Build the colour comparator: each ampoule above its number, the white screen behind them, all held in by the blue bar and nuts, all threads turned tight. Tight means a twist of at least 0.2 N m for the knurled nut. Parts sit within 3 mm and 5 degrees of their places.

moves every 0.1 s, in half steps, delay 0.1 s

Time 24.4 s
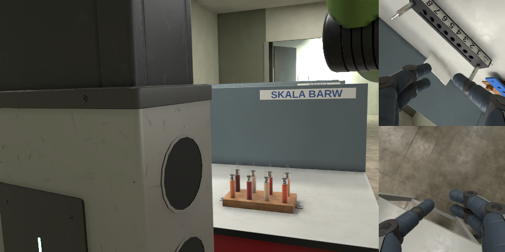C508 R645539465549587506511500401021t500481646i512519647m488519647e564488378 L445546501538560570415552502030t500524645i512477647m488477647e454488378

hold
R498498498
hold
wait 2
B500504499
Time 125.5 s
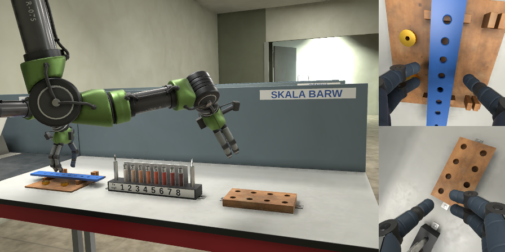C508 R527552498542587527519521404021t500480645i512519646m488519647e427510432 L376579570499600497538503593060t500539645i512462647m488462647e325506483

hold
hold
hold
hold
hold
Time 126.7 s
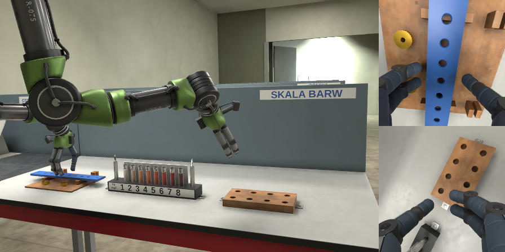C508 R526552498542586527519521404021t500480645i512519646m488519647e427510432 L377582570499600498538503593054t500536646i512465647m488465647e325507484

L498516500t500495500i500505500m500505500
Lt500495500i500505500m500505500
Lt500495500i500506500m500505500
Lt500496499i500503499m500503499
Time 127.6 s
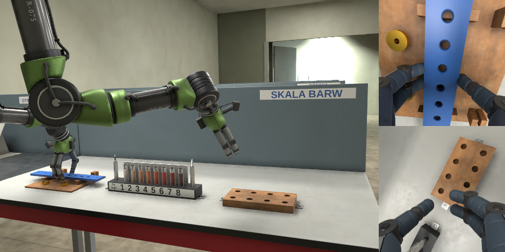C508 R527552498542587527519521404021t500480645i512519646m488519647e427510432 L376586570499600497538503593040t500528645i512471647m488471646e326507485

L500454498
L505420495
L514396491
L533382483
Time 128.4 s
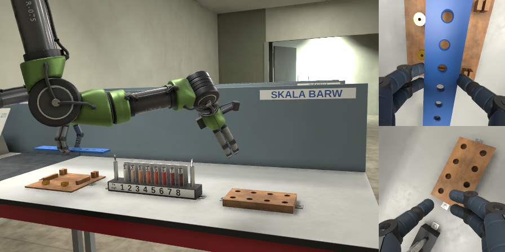C508 R526552498542587527519521404021t500480645i512519646m488519647e427510432 L387558565499600498538502593040t500528644i512471647m488471646e321506486

L610448449
L615464446
L617474444
L619484443
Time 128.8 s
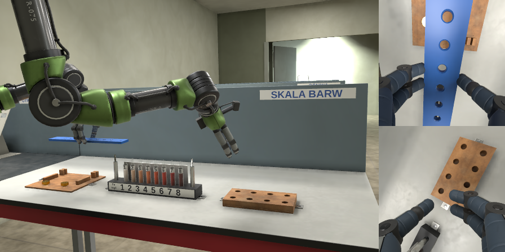C508 R527552498542587527519521404021t500480645i512519646m488519647e427510432 L406549556499600498537502593040t500528644i512471647m488471646e325509498

L622490441
L620496441
L619496443
L619498443
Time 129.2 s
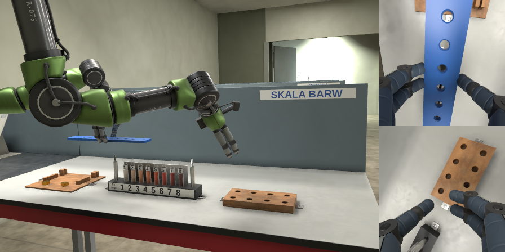C508 R527552498542587527519521404021t500480645i512519646m488519647e427510432 L428548546499600498537502593040t500528644i512471647m488471646e339511507

L619498443498500500500
L619502443
L617508444
L608522448
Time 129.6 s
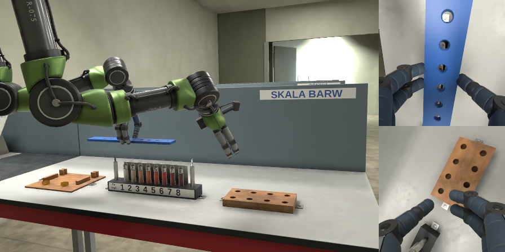C508 R527552498542587527519521404021t500480645i512519646m488519647e427510432 L449548536498600497537503593040t500528644i512471647m488471646e357509510

L594536456
L562546469
L532548485
L507534495
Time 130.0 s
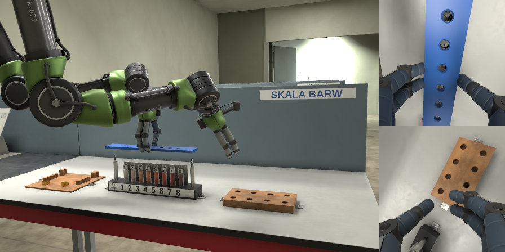C508 R527552498542587527519521404021t500480645i512519646m488519647e427510432 L465555529498600497537503593040t500528644i512471647m488471646e372505510

hold
hold
hold
hold
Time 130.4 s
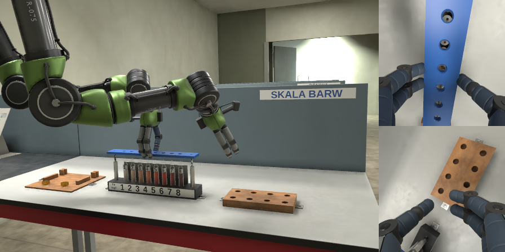C508 R526552498542587527519521404021t500480645i512519646m488519647e427510432 L465558529499600497537503593040t500528644i512471647m488471646e373505509

hold
hold
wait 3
L496500501
L496504501498500502500
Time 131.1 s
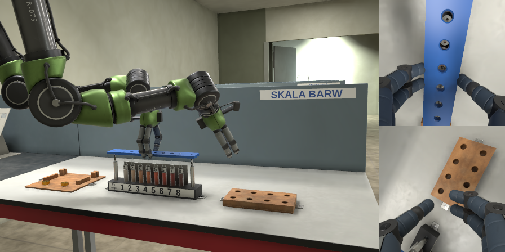C508 R527552498542587527519521404021t500480645i512519646m488519647e427510432 L465558529499600497537503593040t500528644i512471647m488471646e373505509

L496510501
L498512502
L498516500
L498518500t500480495i500519495
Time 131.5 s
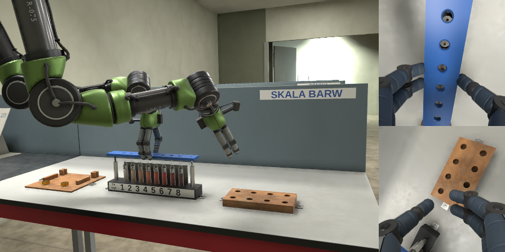C508 R527552498542587527519521404021t500480645i512519646m488519647e427510432 L465560529498600496537505593040t500528644i512471647m488471646e373505510

L496522499
L496522501
L496520501
L498518502
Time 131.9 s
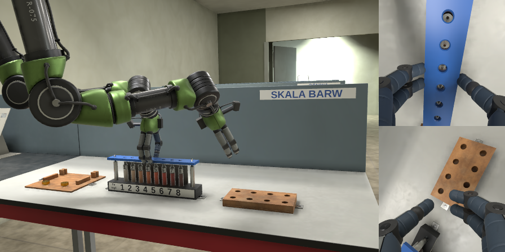C508 R527552498542587527519521404021t500480645i512519646m488519647e427510432 L465565529498600496537505593040t500528645i512471647m488471646e373505510

hold
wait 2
Rt500496500i500504501m500504500 L496500499t500484495i500514496m500514496
Rt500492500i500508501m500508500 Lt500495499i500505499m500505499
L496498499t500501500i500499500m500499500
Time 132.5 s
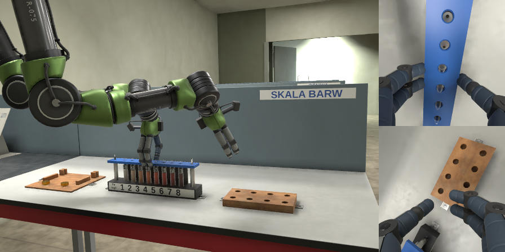C508 R527552498542587527519521404024t500479646i512520646m488520647e427510432 L465566529498600496537504593041t500528645i512471647m488471646e373505510

Ri500505500 Lt500502500i500498500m500498500
L498498502t500503500i500497500m500497500
Lt500504500i500496500m500496500
Lt500509500i500492500m500492500
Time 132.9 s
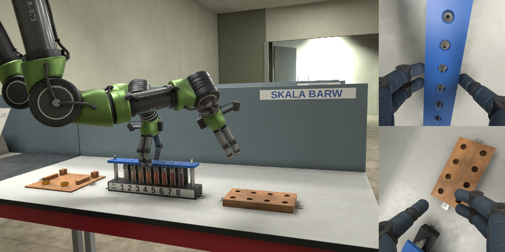C508 R527552498542587527519521404036t500473646i512526647m488526647e427510432 L465566529498600496537504593045t500531645i512469647m488469646e373505510

Lt500507500i500494500m500494500
hold
hold
hold
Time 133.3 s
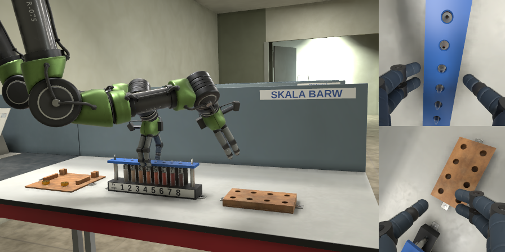C508 R527552498542587527519521404037t500472646i512526647m488526647e427510432 L465566529498600496537505593060t500539645i512462647m488462646e373505510

L496496499
R494498501 L496492499
R474498508500500502500 L496476499
R449498519498498502500 L493460503
R415498532497496503500 L475446519500498498500
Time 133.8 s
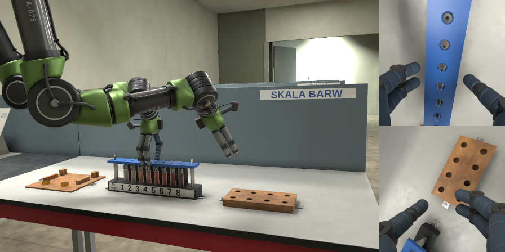C508 R524552499542587527518521404037t500472646i512526647m488526647e426510432 L465564529498600496537504593060t500539645i512462647m488462646e373505510

R390498541495494505500 L450442538503496497500
R375496546494492507500 L425448561505492495500
R370496549494492509500 L408462574508490494500
R368498548493490511500 L398476582510488494500
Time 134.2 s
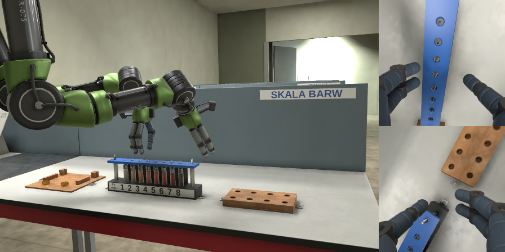C508 R506552506538589526521518404037t500472646i512526647m488526647e417511428 L456555536500600498535502594060t500539645i512462647m488462646e366507511

R370498549493490513500 L395486585512488492500
R370500549491490512500 L394490587514486493500
R370498549491490512500 L395494585516484493500
R370498549491488512500 L395498585516482493500
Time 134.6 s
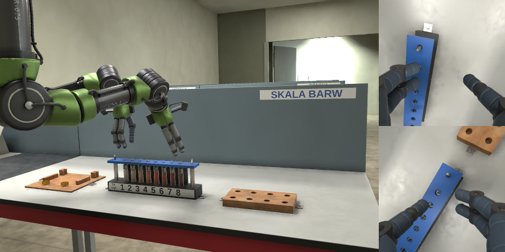C508 R483552515530592523526515405037t500472646i512526647m488526647e412511423 L438552552505600505527494596060t500539645i512462647m488462646e350510510

R371498547491488512500 L393500583516482491500
R371500547491488512500 L393500585518482492500
R371500547489488514500 L393500583518482492500
R370498549489488514500 L395498585520482494500
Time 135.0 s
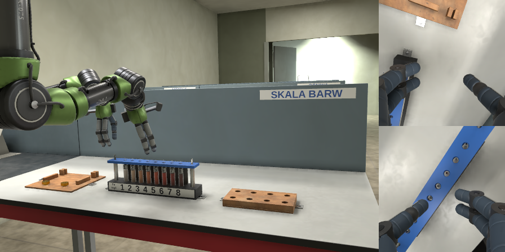C508 R460552523523596519531511406037t500472646i512526647m488526647e412511420 L420552567509598515516484597060t500539645i512462647m488462646e336511506

R370498549489488514500 L395500583520482494500
R370500549489490514500 L395500583520482494500
R370502549489490512500 L395500583520482494500
R370502549491490512500 L395498583520484494500
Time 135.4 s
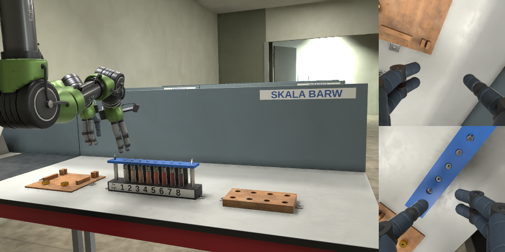C508 R438553532514598513537507407037t500472646i512526647m488526647e415511424 L402552582511596527504473596060t500539645i512462647m488462646e328510499

R371506547491490512500 L395500583519484496500
R373512547489490512500 L395500583519484496500
R373518547490492510500 L395500583517484498500
R375526548492492510500 L397500584517486498500
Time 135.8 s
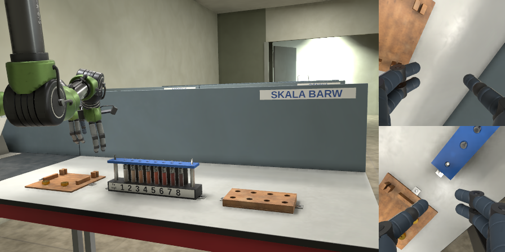C508 R415554541507599507542504409037t500472646i512526647m488526647e416511434 L384552598511592538494463593060t500539645i512462647m488462646e327508491

R375534546492492508500 L397498585515486499500
R382548543494494509500 L400498582515488499500
R389562539494494507500 L405498577513490499500
R405584532497496505500 L423500561510492500500
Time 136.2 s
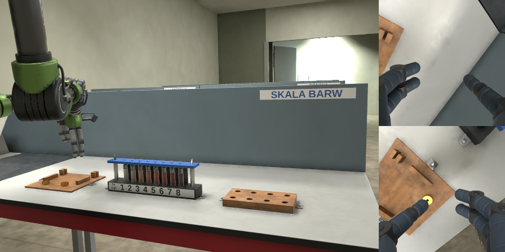C508 R393561549502600502545501411037t500472646i512526647m488526647e414509445 L366552613509588546487455589060t500539645i512462647m488462646e333509490

R427596525497498503500 L440496546
R456594515 L466498525
R478578505
R494550499 L498498500502500500500
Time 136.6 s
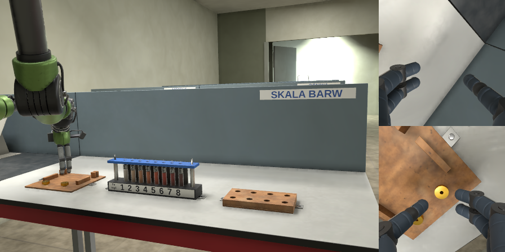C508 R381577554501600499547499411037t500472646i512526647m488526647e409507455 L356552621507587549484453587060t500539645i512462647m488462646e337510494

hold
hold
hold
hold
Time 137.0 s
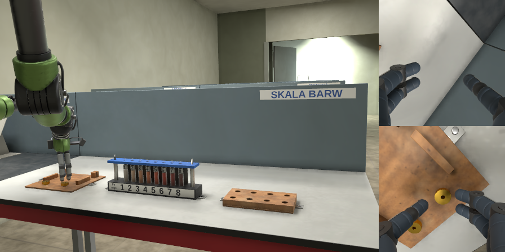C508 R381582554500600500546500411037t500472646i512526647m488526647e409506456 L356552621507587549485452586060t500539645i512462647m488462646e337510494

hold
hold
L501496496
R501498496 L503496495
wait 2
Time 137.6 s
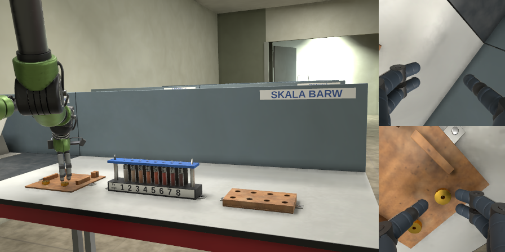C508 R381582554500600500546500411037t500472646i512526647m488526647e409506456 L356552621507587549485452586060t500539645i512462647m488462646e337510494

hold
R500516498500498500500t500504500i500495500m500495500
R499530496t500505500
R499536496t500505500i500495500m500494500
R498528498t500505500i500495500m500494500
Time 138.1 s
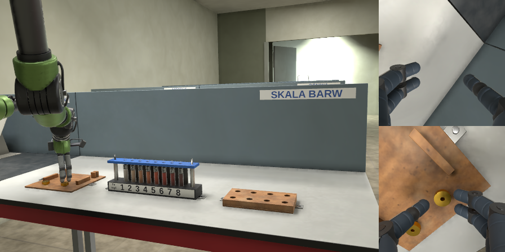C508 R381584553500600500547500412031t500475646i512523647m488524647e409506457 L356552621507587549485452586060t500539645i512462647m488462646e337510494

Rt500505500i500495500m500494500 L499498496
R498506498t500505500i500495500m500494500
Rt500505500i500495500m500494500
Rt500501500i500499500m500498500
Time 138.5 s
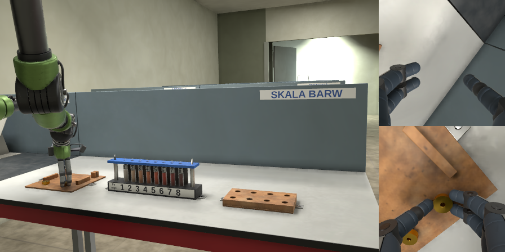C508 R381588553500600500547500412021t500480646i512518647m488518647e408505458 L356552621507587549485452586060t500539645i512462647m488462646e337510493

Rt500504498i500496498m500496498
Rt500509496i500494497m500493496
Rt500512495i500492497m500491496
R500494498t500511496 Lt500496500i500504500m500504500
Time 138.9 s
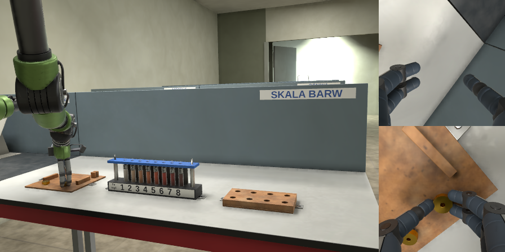C508 R381588553500600500547500412018t500482645i512517646m488517646e408505458 L356552621507587549485452586060t500539645i512462647m488462646e337510493

R500476498 Lt500489500i500511500m500511500
R503452497 L502498492500498500500t500494500i500504500m500504500
R510418494 L504498474496496499500t500498500i500502500m500502500
R521392490500502502500 L505498452492490500500t500496500i500505500m500505500
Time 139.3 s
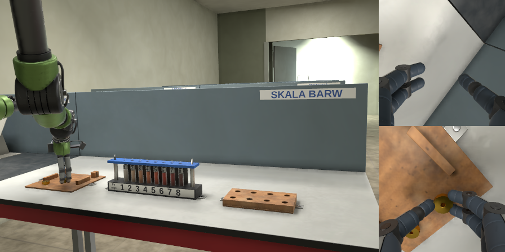C508 R381583553500600500547500412018t500482645i512517646m488517646e409506457 L356552620507587549484452586046t500532645i512468647m488468647e337510493

R540382484500506502500 L505496421485482501500t500491498i500508499m500507499
R560384479500508500500 L506496401479474501500t500497500i500503500m500503500
R585400470500512500500 L508496393475470501500t500495499i500504499m500504499
R600416465500516500500 L509496397474466498500t500501501i500500501m500501500
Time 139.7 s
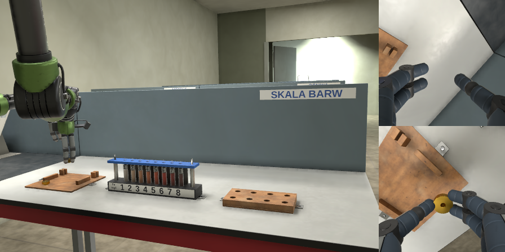C508 R388564551499600500544501410018t500482645i512517646m488517646e411508451 L357552607502591541474460588037t500527645i512473646m488473646e334508487

R613434462498522500500 L508498401472466498500i500501500
R620448459498526498500 L507498405470466497500
R627462457498528498500 L507502405470466495500
R629472457500530500500 L507508403471466493500
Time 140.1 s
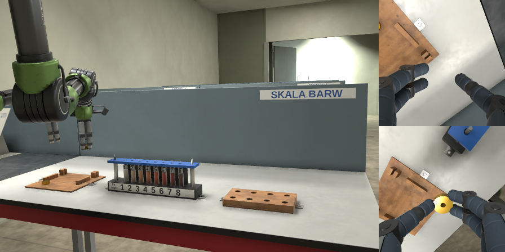C508 R411551544499600500530500405018t500482645i512517646m488517646e416510441 L359552588496597524454477586036t500527645i512474647m488474646e327507484

R631482456500532500500 L506522399471468493500
R631486456500534498500 L505536395471468491500
R631492456498534498500 L506558399475472492500
R631496456498534498500 L506578409479478493500
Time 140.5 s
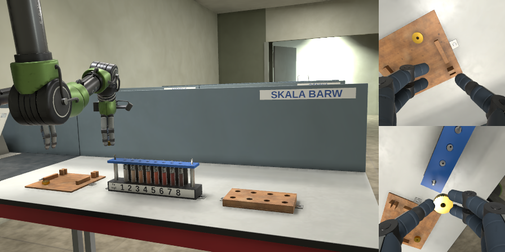C508 R431549537499600501513501401018t500482645i512517646m488517646e418510437 L360557572497600509439491579036t500527645i512474647m488474646e323506483

R631498456498534498500 L503600431485486495500
R630498458500534498500 L500608453491492496500
R630500458500534498500 L500598473
R630500458500532498500 L499576487
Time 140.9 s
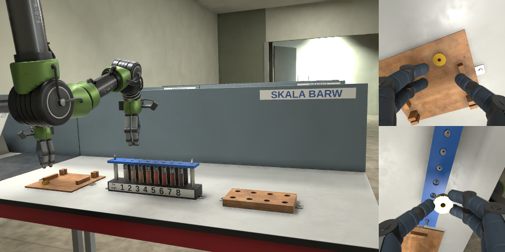C508 R454548529499600500492500400018t500482645i512517646m488517646e419511434 L360574560500600500432500573036t500527645i512474647m488474646e319504481

R631500456498532498500 L501544496
R631498456498530498500 L500520498
R631500456498526498500
R629504457500522498500
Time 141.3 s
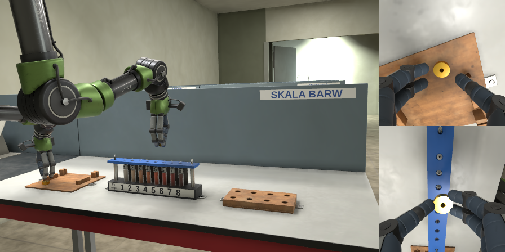C508 R477549522500600500474500404018t500482645i512517646m488517646e422510436 L361582560500600500432500573036t500527645i512474647m488474646e319505482

R613512462500518498500
R593522468500514500500
R558536480
R527542490498504498500
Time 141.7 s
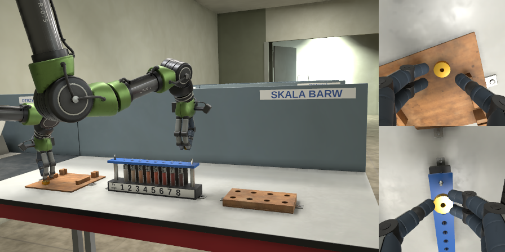C508 R497552516499600500464500407018t500482645i512517646m488517646e428509440 L361582560500600500432500573036t500527645i512474647m488474646e319505482

R505534495
hold
hold
R498500500
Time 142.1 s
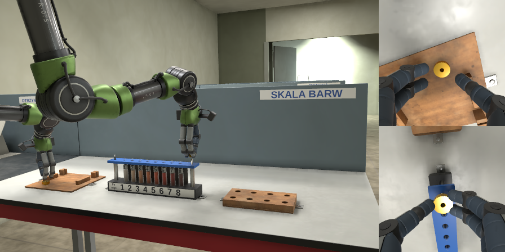C508 R499557515500600500462500407018t500482645i512517646m488517646e429509440 L361582560500600500432500573036t500527645i512474647m488474646e319505482

hold
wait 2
L496500499
hold
hold
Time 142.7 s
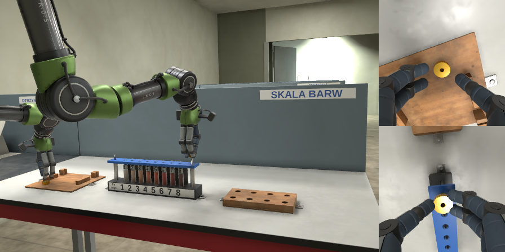C508 R499557515500600500463500407018t500482645i512517646m488517646e429509440 L361582560500600500432500573036t500527645i512474647m488474646e319505482

hold
L498516500t500496500i500504500m500503501
L498532500t500495500i500505500m500504501
L498536500500498500500t500495500m500504500
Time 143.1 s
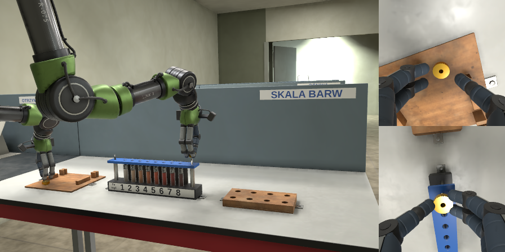C508 R499557515500600500463500407018t500482645i512517646m488517646e429509440 L360583560500600500432500573034t500526645i512476647m488475647e319505482

L500528498t500495500i500505500m500505500
L500516498t500495500i500505500m500506500
Lt500495500i500505500
Lt500495500i500505500m500505500
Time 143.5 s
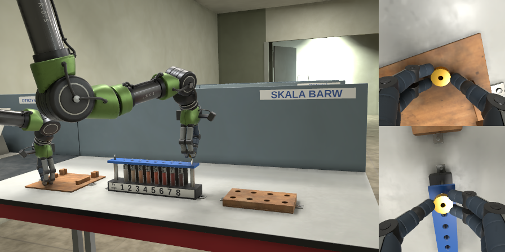C508 R499557515500600500463500407018t500482645i512517646m488517646e429509440 L360588560500600500431500573022t500520646i512481647m488480647e320505483

Lt500501500i500499500m500506500
Lt500497499i500502499m500502499
Lt500493497i500505498m500505498
Lt500490497i500507498
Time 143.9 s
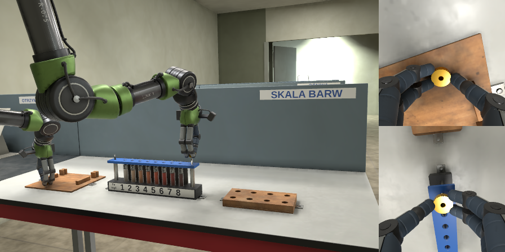C508 R499557515500600500463500407018t500482645i512517646m488517646e429509440 L360588560500600500431500573020t500520646i512482647m488483647e320505484

L498496500t500492497i500506498
L498478500m500506498
L500454498i500506498
L505418497500502500500
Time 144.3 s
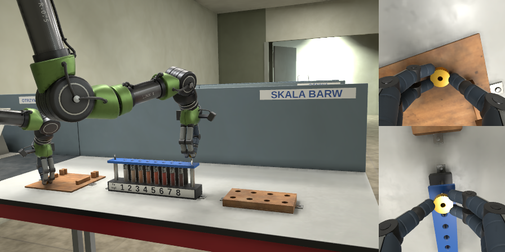C508 R499557515500600500463500407018t500482645i512517646m488517646e429509440 L360586560500600500431500573019t500518645i512482646m488482647e320505483

L513390495500504500500
L530378492500510500500
L550380487500516500500t500492498i500507498m500507498
L574396482500526500500t500491497i500508498m500508497
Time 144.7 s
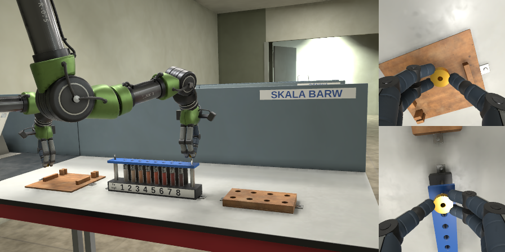C508 R499557515500600500463500407018t500482645i512517646m488517646e429509440 L364568559500600500434500575019t500518645i512482646m488482647e317504482

L589414477500536500500t500490496i500509497
L594438476500542500500m500509497
L594456476498546500500
L589474477498546500500
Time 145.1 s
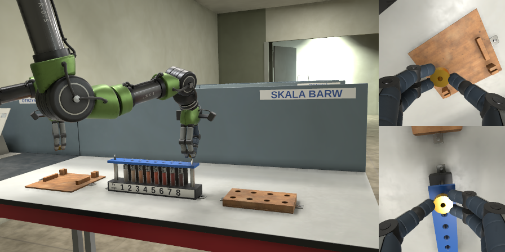C508 R499557515500600500463500407018t500482645i512517646m488517646e429509440 L379554555499600501452499588018t500517645i512482647m488483647e316506491

L585484476498548500500
L581490477500548498500
Rt500509497i500491497 L581494479500548498500
L581498479498546498500
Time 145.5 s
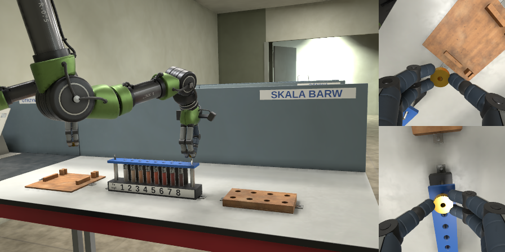C508 R499557515500600500463500407018t500482645i512517646m488517646e429509440 L394551551499600501479499598018t500517645i512482647m488483647e320508498

L582498480498546498500
L585498478500546500500
L589498477500546498500
L596500474500548498500
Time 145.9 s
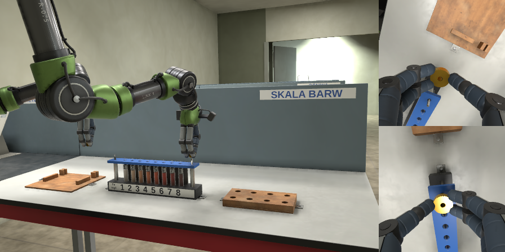C508 R499557515500600500463500407018t500482645i512517646m488517646e429509440 L409551548499600500507500600018t500517645i512482647m488483647e326510503

L600500473498546498500
L596504474498538500500
L581510479500528500500
L552524487500518498500
